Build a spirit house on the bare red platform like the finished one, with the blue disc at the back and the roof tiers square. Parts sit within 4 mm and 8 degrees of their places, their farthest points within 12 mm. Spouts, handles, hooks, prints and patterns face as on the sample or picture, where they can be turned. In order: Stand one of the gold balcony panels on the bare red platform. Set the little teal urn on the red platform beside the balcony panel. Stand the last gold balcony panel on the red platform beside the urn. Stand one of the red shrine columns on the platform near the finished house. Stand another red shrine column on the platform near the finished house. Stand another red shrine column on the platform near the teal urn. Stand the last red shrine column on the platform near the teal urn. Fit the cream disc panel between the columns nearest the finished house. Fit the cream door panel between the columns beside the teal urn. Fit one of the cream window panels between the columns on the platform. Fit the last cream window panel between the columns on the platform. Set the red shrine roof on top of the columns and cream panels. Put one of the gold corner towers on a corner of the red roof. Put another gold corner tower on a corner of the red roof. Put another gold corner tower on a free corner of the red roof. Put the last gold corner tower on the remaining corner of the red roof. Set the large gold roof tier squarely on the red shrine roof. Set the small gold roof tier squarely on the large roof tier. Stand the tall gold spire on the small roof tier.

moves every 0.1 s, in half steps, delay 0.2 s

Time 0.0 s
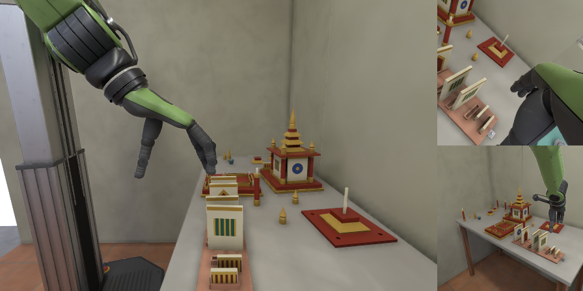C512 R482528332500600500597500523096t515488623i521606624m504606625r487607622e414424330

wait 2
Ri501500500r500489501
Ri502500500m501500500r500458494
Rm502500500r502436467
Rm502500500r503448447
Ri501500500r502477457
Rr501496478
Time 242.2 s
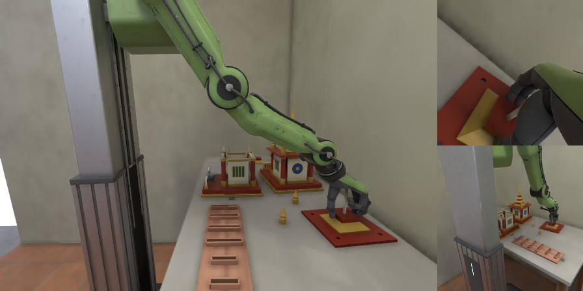C512 R592581380500600500599500510056t515512624i524582625m506583625r490540566e507492369

Rt500504500i500495500m500495500
Rt500503500i500498500m500499500
Rt501513498i499494499m500495498r500500498
Rt502523496i499490499m500491498r500500497
Rt502526495i499488498m500489497
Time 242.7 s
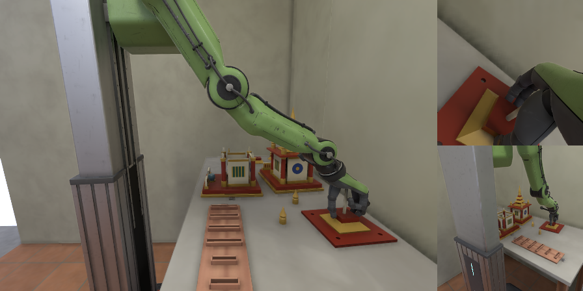C512 R592581380500600500599500510049t515515624i524578625m506578625r490540566e507492369

Rt502526494i499486498m500487497r500500497
Rt502526494r500500497
hold
Rr500500497
Rr500497501
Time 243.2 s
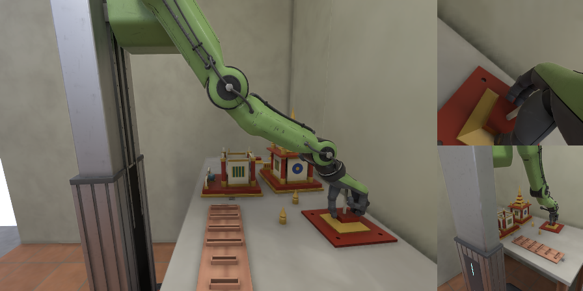C512 R592581380500600500599500510047t515516624i524578625m506578625r490541561e507492369

Rm499487497
hold
Rr500498502
Rr500498502
Rm500487497r500498502
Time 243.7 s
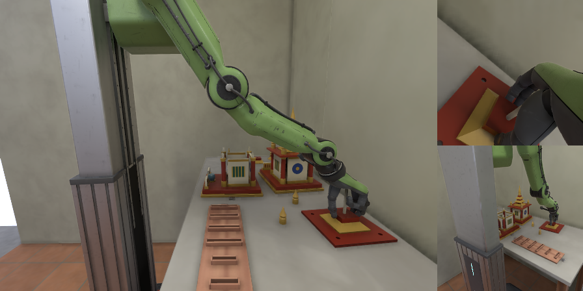C512 R592581380500600500599500510047t515516624i524578625m506578625r490535564e507492369

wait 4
R500492500
R500484500
R503468500
R503452500
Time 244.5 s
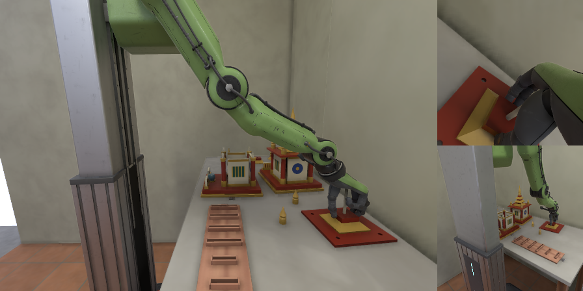C512 R592580380500600500599500510047t515516624i524578625m506578625r490535564e505493369

R502436503
R503426505
R505418506500498500500
R506410508
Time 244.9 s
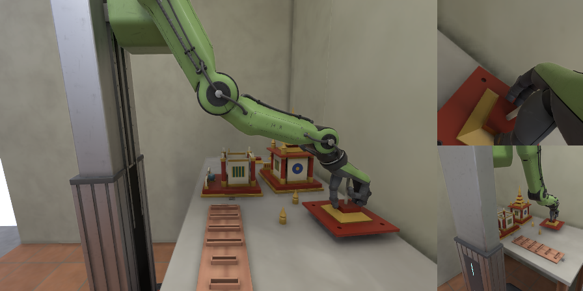C512 R592569380500600500599500510047t516516624i524578625m506578625r490535564e499497369

R504404509500498500500
R501400509500496500500
R501398509
R499398508500496500500
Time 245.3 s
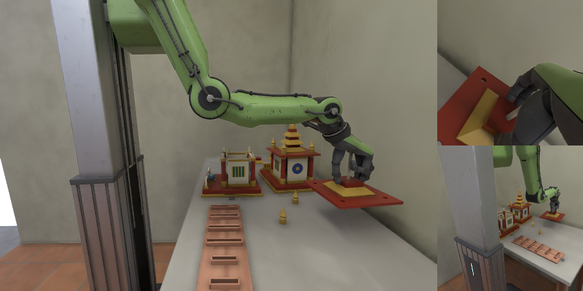C512 R593547382500600500599500512047t516516624i524578625m506578625r490535564e496498370

R497402510500496500500
R496406508501496502500
R493416507501496502500
R493428507500496500500
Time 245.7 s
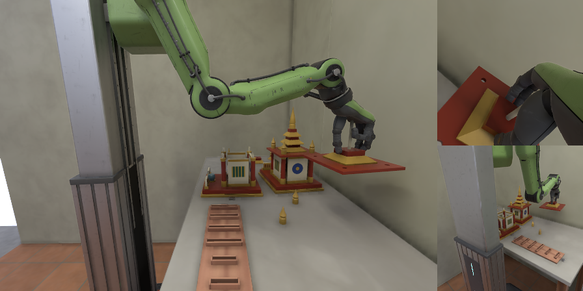C512 R592528384500600501599500515047t516516624i524578625m506578625r490535564e499496371

R495446506500496500500
R495462503
R497480502
hold
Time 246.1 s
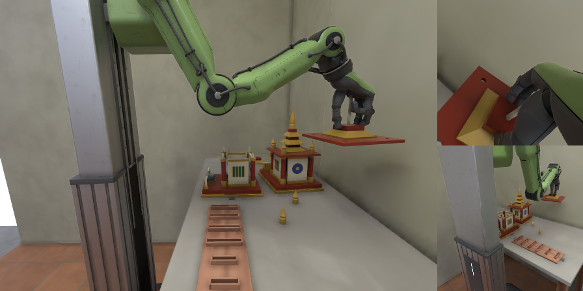C512 R591515385499600500598500518047t516516624i524578625m506578625r490535564e501495373

hold
hold
B500500495
B500500486
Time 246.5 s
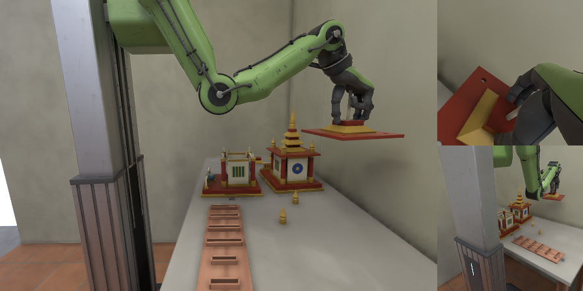C512 R591513385499600501598501518047t516516624i524578625m506578625r490535564e502495373

B500500475
R498496497 B500500465
B500500455
B500500447
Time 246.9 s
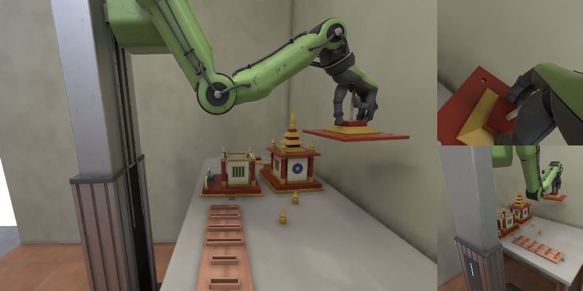C512 R590513378499600501599501512047t516516624i524578625m506578625r490535564e499495369

B500500440
B500500434
R499498498 B500500429
B500500425
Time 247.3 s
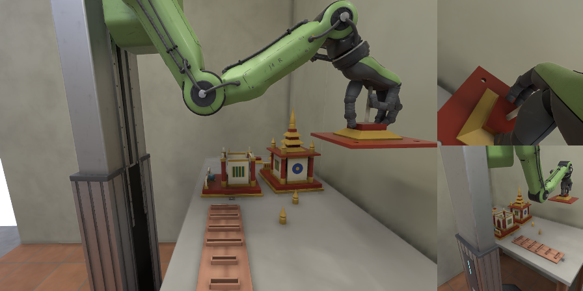C512 R583513353499600501600501495047t516516624i524578625m506578625r490535564e492495360

R499496498500500500500 B500500422
B500500421
R498496501 B500500421
B500500422
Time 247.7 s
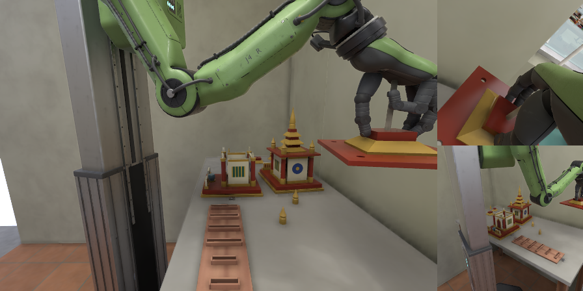C512 R564513319499600501595501470047t516516624i524578625m506578625r490535564e480495350

R498498501 B500500425
B500500429
B500500435
B500500442
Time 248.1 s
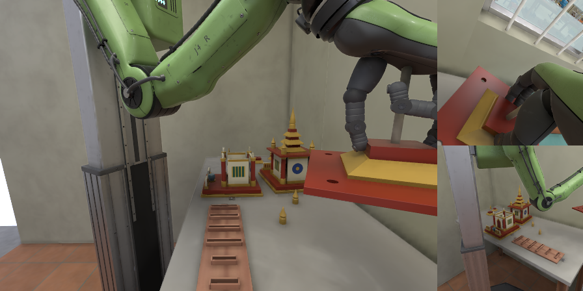C512 R544513296500600501587501451047t516516624i524578625m506578625r490535564e466495343

B500500449
R501496502 B500500457
B500500467
B500500477
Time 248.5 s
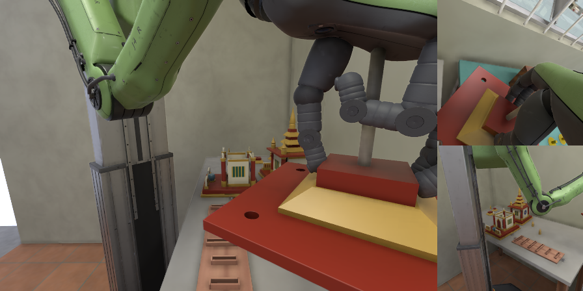C512 R524513281500600501577501437047t516516624i524578625m506578625r490535564e456495340

R501498502 B500500487
R504498502 B499500495
B494500500
B486500501
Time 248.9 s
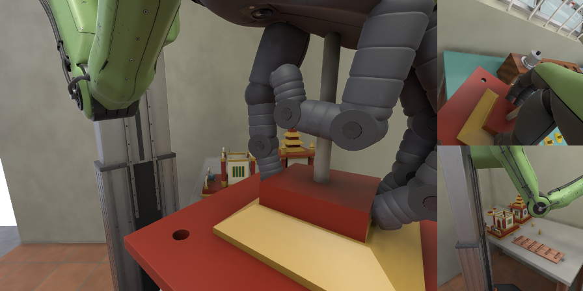C512 R516513276500600501573501432047t516516624i524578625m506578625r490535564e453495340

B477500501
B468500501
B461500501
B454500501
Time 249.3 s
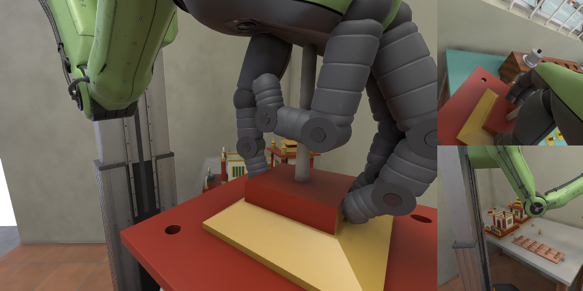C512 R513514281500600501573501432047t516516624i524578625m506578625r490535564e447495347

B448500500
B442500500
B438500500
B435500501
